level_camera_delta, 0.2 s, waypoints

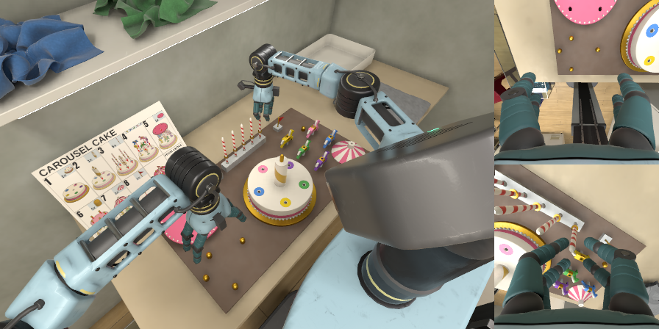R 25 649 741, 0 100 0, 27 0 96, 20, tips 18 -18 131, 19 18 131, -19 18 131, -19 -18 131. L -102 545 239, 0 100 0, 72 0 69, 112, tips 19 66 131, 19 -66 131, -19 -66 131, -19 66 131. Base. Camera 1664, -5 79 61, 100 6 0

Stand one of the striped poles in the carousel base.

R500500500500500500501t500500500i500500500m500500500r500499500 L500500500 B500500500
